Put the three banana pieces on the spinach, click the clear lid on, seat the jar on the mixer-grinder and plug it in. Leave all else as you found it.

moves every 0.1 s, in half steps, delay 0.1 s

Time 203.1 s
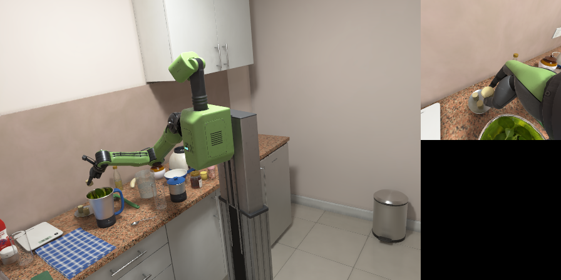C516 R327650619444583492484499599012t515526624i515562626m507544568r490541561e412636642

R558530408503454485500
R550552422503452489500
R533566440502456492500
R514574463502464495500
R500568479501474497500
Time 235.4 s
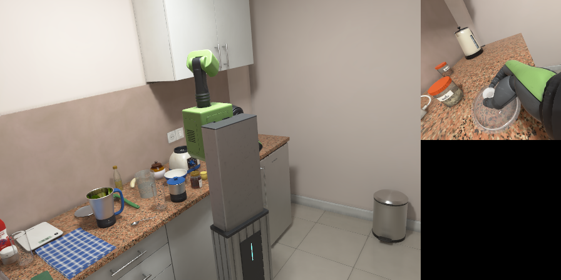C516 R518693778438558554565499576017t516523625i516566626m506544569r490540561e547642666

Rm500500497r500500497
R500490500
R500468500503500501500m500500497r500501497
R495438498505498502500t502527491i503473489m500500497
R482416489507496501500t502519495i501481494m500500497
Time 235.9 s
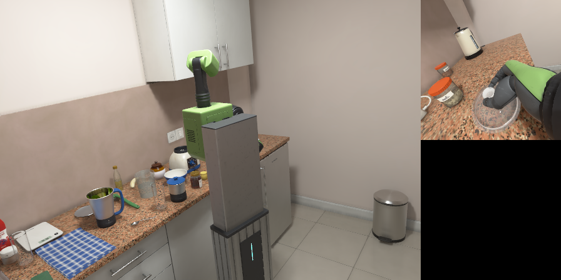C516 R518687778438557554565499576017t515523625i514566626m507544565r490541557e551641665

R462412473506492499500t502517496i503483495m500501498r499501499
R440422454504488500500t502520495i503481494
R423438440503486501500t503524494i504478493r500501499
R416452435500486500500t503527492i504475491r500501499
R412458432500488500500t503529491i505473490
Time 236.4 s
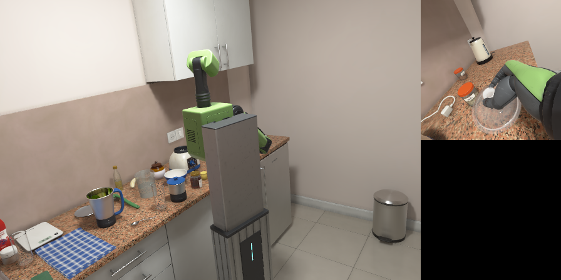C516 R503668766434555550558496581017t515523625i515566626m507545563r490543556e561638661

R408460430497488499500t503532489i506470488
R410460429497490499500
R410460429497490499500
R412460428497490499500t504531490
R412460428498488501500
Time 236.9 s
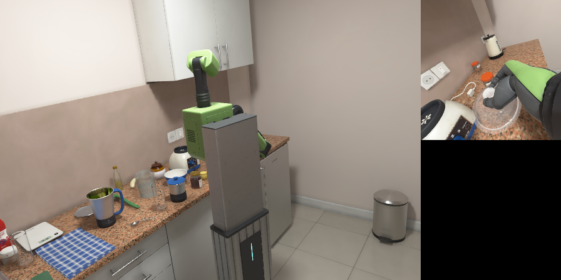C516 R480658748430557543551497586017t515523625i515566626m507545563r490543555e555645656

R413460430498486501500
R413460430498486501500
R412460428497484499500
R412458428497482499500
R413458430498480501500
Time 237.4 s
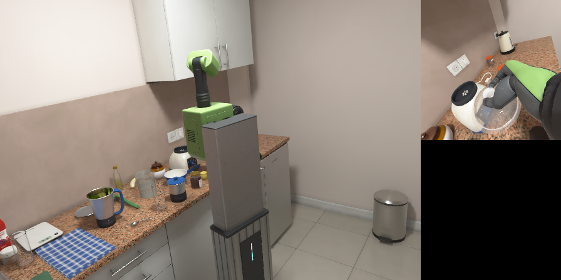C516 R461648732426558534541499591017t516523625i515566626m507545563r490543555e537655650

R416460432498480501500
R424464437498480501500
R434468448498482501500
R449476458498486501500
R462482469498490501500
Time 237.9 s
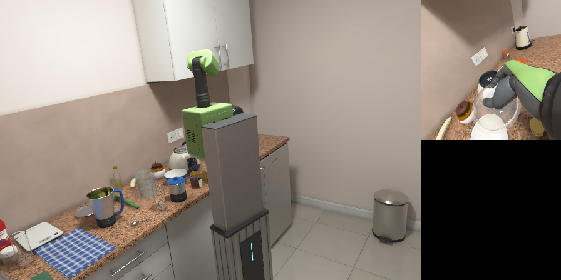C516 R442639716421558521526500597017t516523625i515566626m507545563r490543555e515660644

R475490480500492500500
hold
hold
hold
hold
Rt502531489 B500500495
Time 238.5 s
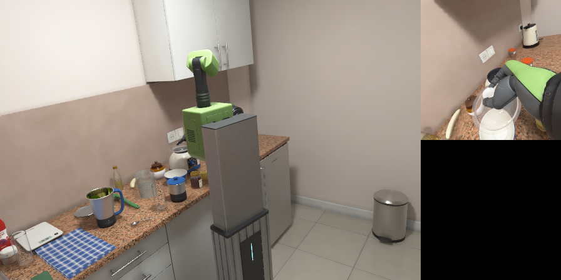C516 R438637713420558518522500598017t516523625i515566626m507545563r490543555e511660642

B500500486
B500500474
B500500464
R504498500 B500500454
B500500445
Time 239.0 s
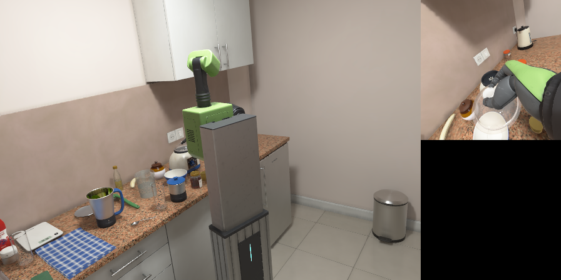C516 R449637717422558524529500596017t516523625i515566626m507545563r490543555e518660640

B500500437
B500500431
B500500425
R502500499 B500500420
B500500417
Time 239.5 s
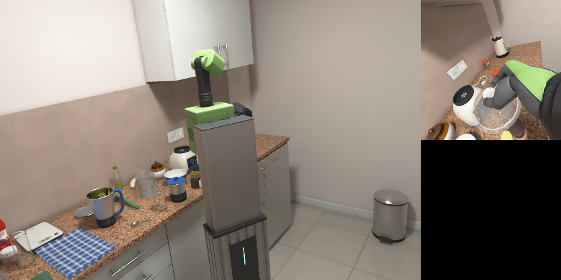C516 R489637725431558544554500584017t515523625i515566626m507545563r490543555e534660633

B500500415
B500500414
B500500414
B500500417
B500500421
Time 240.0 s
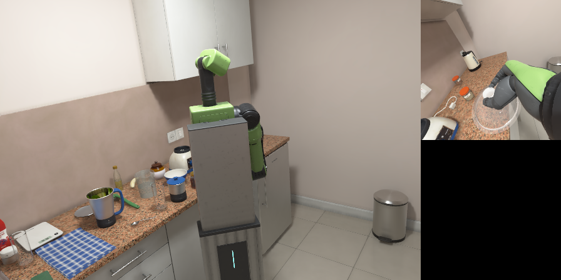C516 R530637722445558561575500567017t515523625i515566626m507545563r490543555e550660620

B500500426
B501500433
B501500440
B500500449
R499500503 B500500458
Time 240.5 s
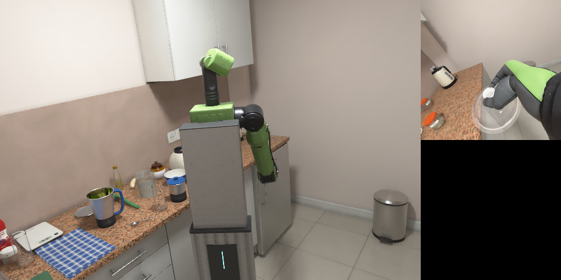C516 R565637710462558572588500547017t515523625i515566626m507545563r490543555e560660607

B500500468
R498498501 B500500479
B500500489
R498500501 B497500497
R498500501 B489500500
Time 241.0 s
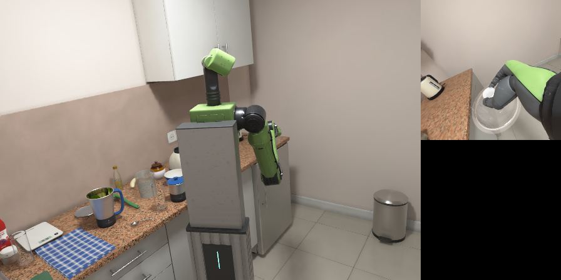C516 R577637704468557575592500539017t515523625i515566626m507545563r490543555e562660603

B478500501
Rt501530490 B467500501
B457500500
B448500500
B441500500
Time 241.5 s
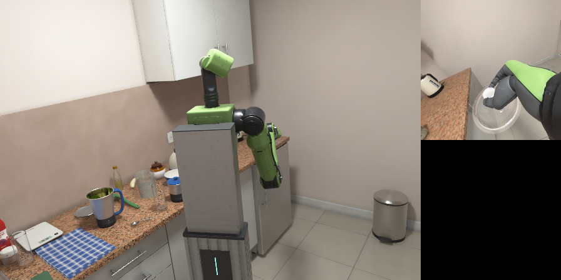C516 R573637689468558575592500539017t514523624i515566626m507545563r490543555e557660585

B435500500
B431500499
B428500499
B427500499
B428500499
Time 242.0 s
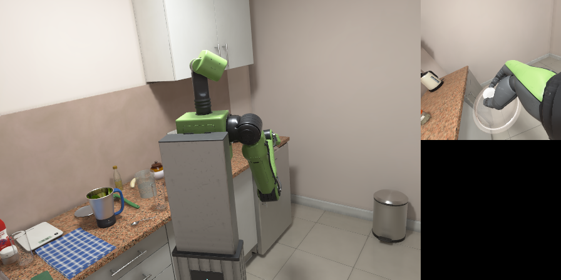C516 R564637652468558575592500539017t514523624i515566626m507545563r490543555e549660551

B431500499
B435500499
B441500499
Rt504531490 B448500499
B457500499
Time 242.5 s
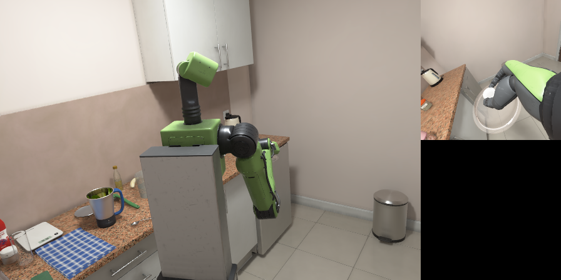C516 R557637620468557576592500538017t514524625i515566626m507545563r490543555e542660520

B466500500
B477500500
B488500500
B496500502
B500500509
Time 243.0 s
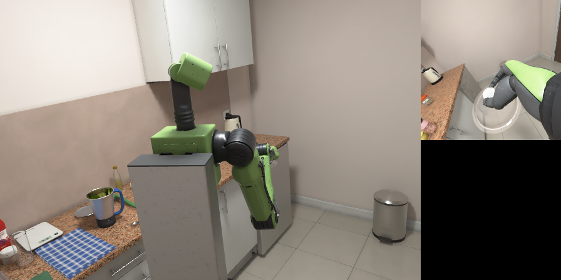C516 R554637610468557576592500538017t515523625i515566626m507545563r490543555e539660509

B501500518
B501500529
R496498500 B500500538
B500500547
B500500555
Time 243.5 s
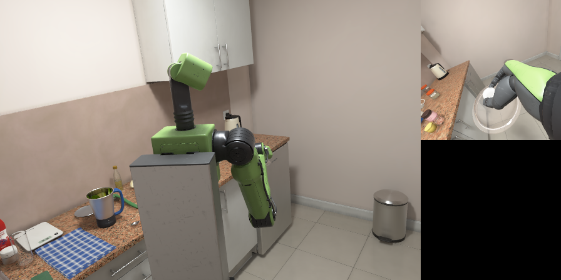C516 R542637617462557572588500547017t515523625i515566626m507545563r490543555e535660516

B500500562
R498500501 B500500569
B500500574
B500500579
R498500501500500500500 B500500583
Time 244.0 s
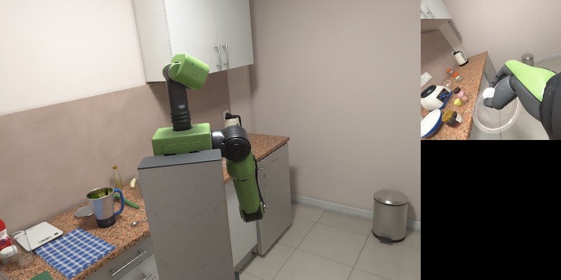C516 R508637629446557561575500566017t515523625i515566626m507545563r490543555e524660530

B500500585
B500500588
R499498498 B500500589
B500500587
B500500585
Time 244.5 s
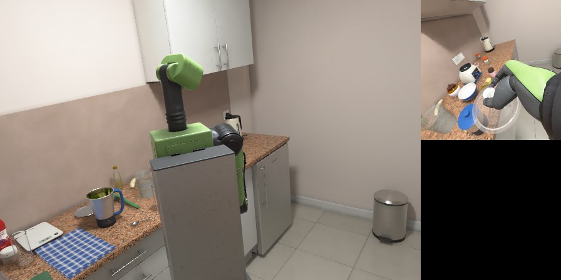C516 R462637632430558542551500586017t515523625i515566626m507545563r490543555e507660543

B500500582
B500500578
B500500573
B500500567
B500500559
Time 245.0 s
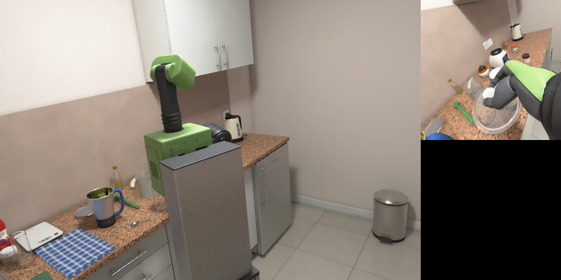C516 R418637621420558519524500597017t515523625i515566626m507545563r490543555e489660549

R502500499 B500500552
B500500544
B500500535
B500500525
R503500501 B500500516
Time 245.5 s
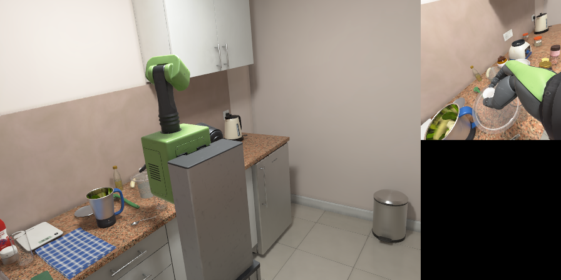C516 R399637612419558508510500600017t515523625i515566626m507545563r490543555e479660550

hold
hold
hold
hold
hold
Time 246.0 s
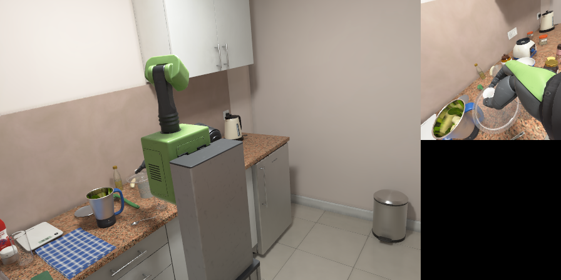C516 R397637610418558507508500600017t515523625i515566626m507545563r490543555e479660550

R481502499500496500500
R460504497500492500500
R436506497500488500500
R420506497500486500500
R413508496500486500500
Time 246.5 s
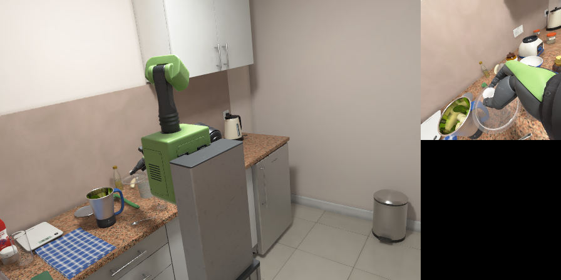C516 R385638610418558501501500600017t515523625i515566626m507545563r490543555e469659548

R411508497503486501500
R420506497503486501500
R434506496500490500500
R448504497500492500500
R460504497500494500500
